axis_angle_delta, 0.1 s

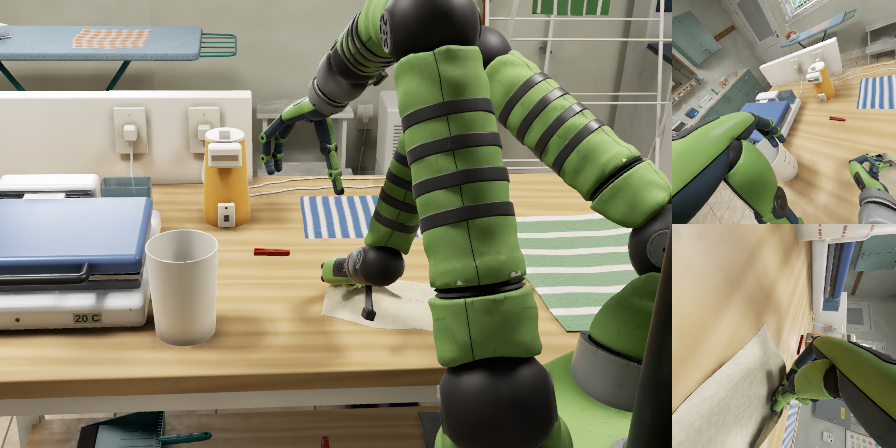R 656 -313 25, 21 -80 -57, 95 30 -8, 0, tips 17 33 146, 15 50 144, 6 34 72. L 626 -115 315, 0 0 -100, -100 0 0, 118, tips 15 27 141, 23 -110 144, 6 -110 144. Camera -303 963 923, 56 -70 -44, -77 -64 3

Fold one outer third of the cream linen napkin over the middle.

right position: 1.3 0.0 0.0; gripper: 0.8; thumb: -0.2 -1.1 0.0; index: 0.0 1.0 0.0; middle: 0.1 -0.3 0.6
left position: 0.0 0.0 0.0; rotation: -0.31 -0.93 -0.19 0.1
